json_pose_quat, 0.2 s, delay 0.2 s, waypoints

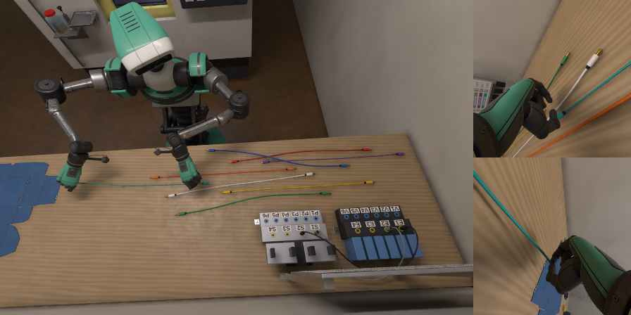R 601 -400 62, -2 -68 -73, 100 -2 0, 0, tips 17 39 107, 19 52 109, 6 46 63, -10 43 55, -22 42 51. L 608 180 60, 0 36 -93, -100 -3 0, 7, tips 17 -32 106, 18 -63 108, 6 -44 74, -10 -40 66, -22 -39 59. Base. Camera 976 395 1003, -45 -3 -89, 3 100 -5
{"right": {"position": [0.601, -0.400, 0.062], "rotation": [0.257, 0.664, 0.651, -0.264], "gripper": 0.000, "thumb": [0.017, 0.039, 0.107], "index": [0.019, 0.052, 0.109], "middle": [0.006, 0.046, 0.063], "ring": [-0.010, 0.043, 0.055], "little": [-0.022, 0.042, 0.051]}, "left": {"position": [0.608, 0.180, 0.060], "rotation": [0.128, -0.705, 0.686, 0.128], "gripper": 0.007, "thumb": [0.017, -0.032, 0.106], "index": [0.018, -0.063, 0.108], "middle": [0.006, -0.044, 0.074], "ring": [-0.010, -0.040, 0.066], "little": [-0.022, -0.039, 0.059]}, "base": [0.000, 0.000, 0.000]}

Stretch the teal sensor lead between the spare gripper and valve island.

{"right": {"position": [0.601, -0.401, 0.062], "rotation": [0.259, 0.661, 0.653, -0.263], "thumb": [0.019, 0.052, 0.100], "index": [0.021, 0.041, 0.101], "ring": [-0.010, 0.043, 0.056]}, "left": {"position": [0.609, 0.180, 0.060], "rotation": [0.126, -0.704, 0.688, 0.125], "thumb": [0.017, -0.031, 0.107], "little": [-0.021, -0.039, 0.059]}}
